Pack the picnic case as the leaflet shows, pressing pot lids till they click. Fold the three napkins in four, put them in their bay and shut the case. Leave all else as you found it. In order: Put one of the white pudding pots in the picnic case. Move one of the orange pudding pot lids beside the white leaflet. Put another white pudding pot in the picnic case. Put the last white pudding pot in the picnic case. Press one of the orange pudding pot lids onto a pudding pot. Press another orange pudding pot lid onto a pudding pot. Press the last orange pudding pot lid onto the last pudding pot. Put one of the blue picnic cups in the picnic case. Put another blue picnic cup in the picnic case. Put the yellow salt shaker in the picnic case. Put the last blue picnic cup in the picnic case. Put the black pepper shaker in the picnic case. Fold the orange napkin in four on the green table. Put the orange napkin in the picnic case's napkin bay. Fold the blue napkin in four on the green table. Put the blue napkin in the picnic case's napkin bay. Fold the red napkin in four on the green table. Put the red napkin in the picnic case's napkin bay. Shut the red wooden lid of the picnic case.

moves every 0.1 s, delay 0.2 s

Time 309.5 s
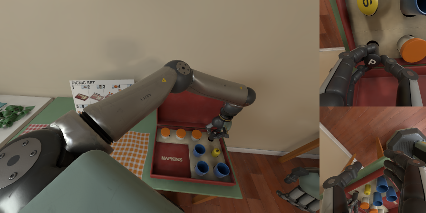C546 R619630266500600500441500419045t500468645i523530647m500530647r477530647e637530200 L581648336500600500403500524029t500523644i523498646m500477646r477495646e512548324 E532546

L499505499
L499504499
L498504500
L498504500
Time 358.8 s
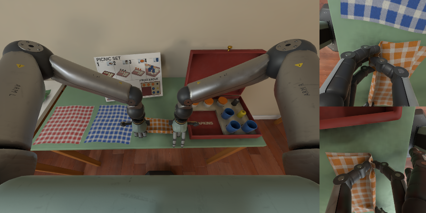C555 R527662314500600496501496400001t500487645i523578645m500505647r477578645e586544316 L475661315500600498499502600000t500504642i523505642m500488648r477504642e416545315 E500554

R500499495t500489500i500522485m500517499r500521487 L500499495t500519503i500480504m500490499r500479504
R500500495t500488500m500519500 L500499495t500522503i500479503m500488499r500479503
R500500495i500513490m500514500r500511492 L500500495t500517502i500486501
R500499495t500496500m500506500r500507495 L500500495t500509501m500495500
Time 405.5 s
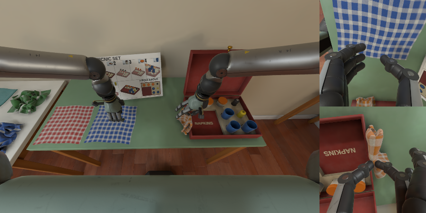C555 R546635329490599500401490499000t500494645i523578645m500511646r477578645e615532299 L444639332500600500499500600030t500525645i523478646m500477647r477477647e388532298 E500554

R515506499500500502500
R515507499500500502500
R514506499501500502500
R514506499501500502500
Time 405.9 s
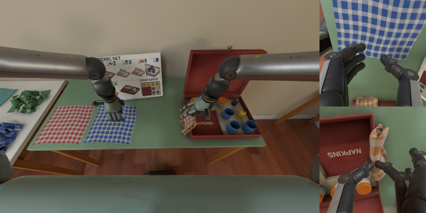C555 R552638329487599499401487499000t500494645i523578645m500511646r477578645e621535295 L444639332500600500499500600030t500525645i523478646m500477647r477477647e388532298 E500554

R514506499500500502500
R514506499500500502500
R513506499500500502500
R511505499500500502500
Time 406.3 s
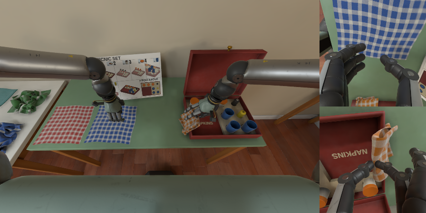C555 R558641329483599500401483499000t500494645i523578645m500511646r477578645e626538290 L444639332500600500499500600030t500525645i523478646m500477647r477477647e388532298 E500554

R506503499
hold
R500499499
hold
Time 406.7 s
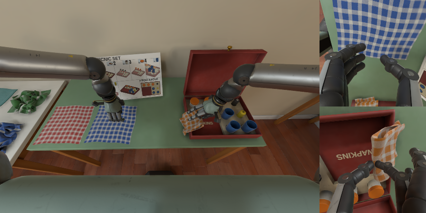C555 R562643329481598500402481498000t500494645i523578645m500511646r477578645e628539287 L444639332500600500499500600030t500525645i523478646m500477647r477477647e388532298 E500554

hold
hold
R505501499
R510504500
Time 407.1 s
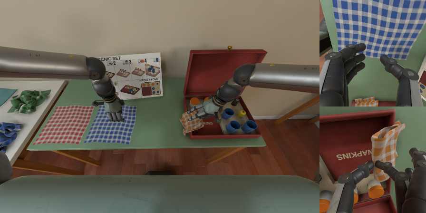C555 R562643329481598500402481498000t500494645i523578645m500511646r477578645e628539287 L444639332500600500499500600030t500525645i523478646m500477647r477477647e388532298 E500554

R513506500500500501500
R514506500
R514506499
R514506499e506509493
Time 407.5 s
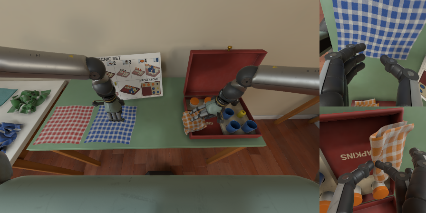C555 R567645329480598500402480498000t500494645i523578645m500511646r477578645e630541284 L444639332500600500499500600030t500525645i523478646m500477647r477477647e388532298 E500554

R514505500
R513505500
R512504499
R512504499
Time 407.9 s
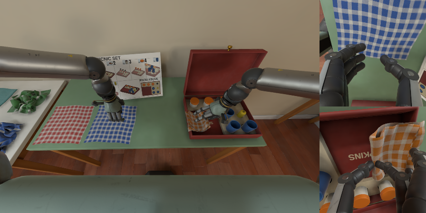C555 R573648330480598500402480498000t500494645i523578645m500511646r477578645e633544281 L444639332500600500499500600030t500525645i523478646m500477647r477477647e388532298 E500554

R512504499
R512504499
R512504499
R511504499
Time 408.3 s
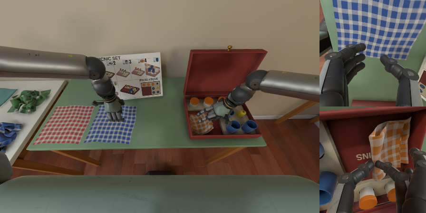C555 R578650330480598500402480498000t500494645i523578645m500511646r477578645e635545278 L444639332500600500499500600030t500525645i523478646m500477647r477477647e388532298 E500554

R510504499
R509504500
R509504500500500499500
R509504500
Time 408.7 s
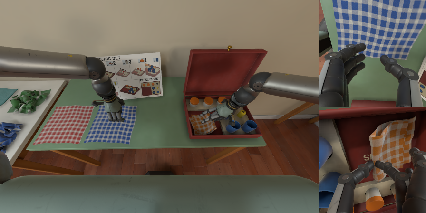C555 R583652330480598500402480498000t500494645i523578645m500511646r477578645e636546277 L444639332500600500499500600030t500525645i523478646m500477647r477477647e388532298 E500554

R508505499500500498500
R506506499500501498500
R504506499500501498500
R503506499500500497500e497507505
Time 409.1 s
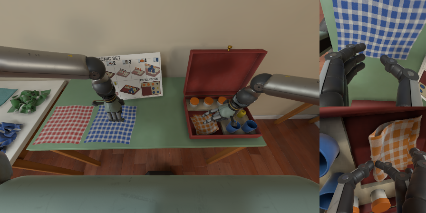C555 R587655330482598500402482499000t500494645i523578645m500511646r477578645e636547276 L444639332500600500499500600030t500525645i523478646m500477647r477477647e388532298 E500554

R502506499501500497500
R501506499501500497500
R500503499
hold
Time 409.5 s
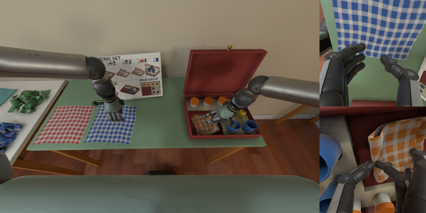C555 R588658331486599500401486499000t500494645i523578645m500511646r477578645e635549277 L444639332500600500499500600030t500525645i523478646m500477647r477477647e388532298 E500554

hold
hold
R498500499
R496502500
R495502500
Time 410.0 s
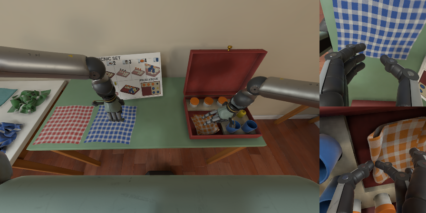C555 R588658330486599500401486499000t500494645i523578645m500511646r477578645e635549278 L444639332500600500499500600030t500525645i523478646m500477647r477477647e388532298 E500554

R496502500
hold
hold
R499499499
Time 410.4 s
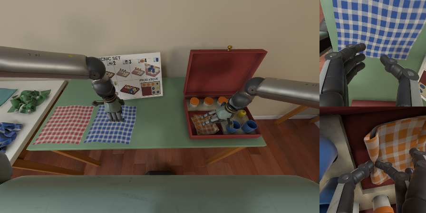C555 R586660331486599500401486499000t500494645i523578645m500511646r477578645e634550279 L444639332500600500499500600030t500525645i523478646m500477647r477477647e388532298 E500554

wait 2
R500499499t500502498i500506497m500494497r500506497
Rt500491499i500514492m500503499r500514492
R501499499t500484500i500519489m500509500r500519489
R501499499t500483500m500511501
R501499499t500488500i500511492m500508501r500511492
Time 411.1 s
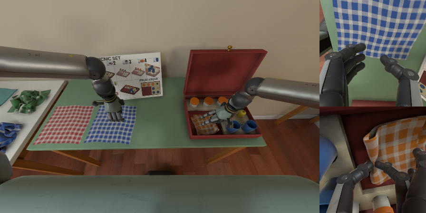C555 R586660331486599500401486499006t500489644i523590639m500513645r477589639e635550279 L444639332500600500499500600030t500525645i523478646m500477647r477477647e388532298 E500554

R501499499t500494500i500507494r500508494
hold
R501499499
hold
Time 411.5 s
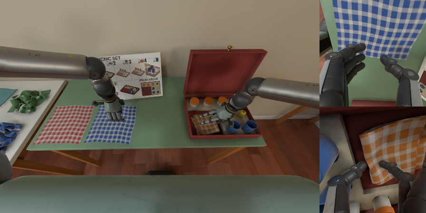C555 R587660331486599500401486499025t500478645i523601630m500521646r477601630e635550279 L444639332500600500499500600030t500525645i523478646m500477647r477477647e388532298 E500554

R501499499
hold
R501499499
hold
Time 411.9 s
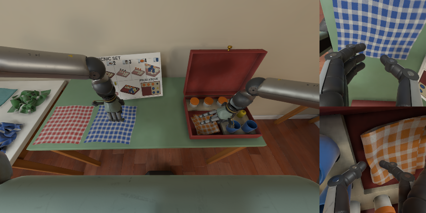C555 R587660331486599500401486499026t500477645i523602629m500521646r477602629e635550278 L444639332500600500499500600030t500525645i523478646m500477647r477477647e388532298 E500554

hold
hold
R500497499
R501494499
R501491499
